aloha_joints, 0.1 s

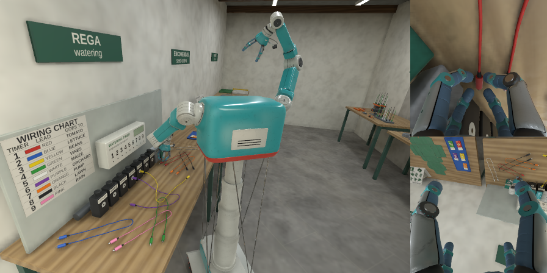R joints 132 64 -42 90 114 -115 -26, 287 -184 817, 57 28 -77, -26 95 15, 126, tips 0 -73 123, 72 0 123, 0 72 123, -72 0 123. L joints 36 34 -40 66 40 -91 106, 474 364 31, -9 22 -97, -17 -96 -20, 24, tips 0 19 123, 20 0 123, 0 -19 123, -20 0 123. Torso joints 607. Base. Camera -938 492 777, 89 -29 -36, -29 -96 5
[0.629, 0.585, -0.695, 1.155, 0.696, -1.585, 1.858, 0.19, 0.000, 0.019, 0.123, 0.020, 0.000, 0.123, 0.000, -0.019, 0.123, -0.020, 0.000, 0.123, 2.304, 1.120, -0.726, 1.578, 1.996, -2.015, -0.458, 1.00, 0.000, -0.073, 0.123, 0.072, 0.000, 0.123, 0.000, 0.072, 0.123, -0.072, 0.000, 0.123, 0.607, 0.000, 0.000, 0.000]

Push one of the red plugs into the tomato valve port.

[0.628, 0.562, -0.709, 1.109, 0.676, -1.545, 1.846, 0.12, 0.000, 0.013, 0.123, 0.016, 0.000, 0.123, 0.000, -0.014, 0.123, -0.015, 0.000, 0.123, 2.304, 1.120, -0.726, 1.578, 1.996, -2.015, -0.458, 1.00, 0.000, -0.073, 0.123, 0.072, 0.000, 0.123, 0.000, 0.072, 0.123, -0.072, 0.000, 0.123, 0.607, 0.000, 0.000, 0.000]
